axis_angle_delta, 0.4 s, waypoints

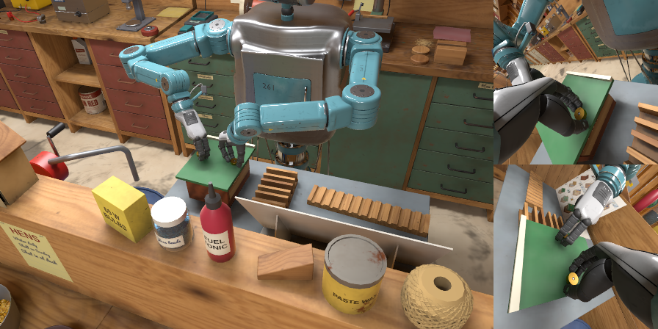R 433 -165 118, -1 -1 -100, 69 72 -1, 27, tips 14 26 124, 24 68 125, 6 68 125. L 439 -49 119, 1 1 -100, 48 88 2, 27, tips 15 -26 124, 24 -68 126, 7 -68 126. Base. Camera 1220 353 835, -69 -32 -64, -37 93 -6

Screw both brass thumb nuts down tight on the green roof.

right position: 0.2 -0.1 0.2; rotation: 0.01 -0.02 1.00 39.5; thumb: 0.0 0.0 0.0; index: 0.0 0.0 0.0; middle: 0.0 0.0 0.0
left position: 0.0 0.0 0.0; rotation: -0.01 0.00 1.00 40.0; gripper: 2.7; thumb: 0.0 0.1 0.0; index: 0.0 0.0 0.0; middle: 0.0 0.0 0.0
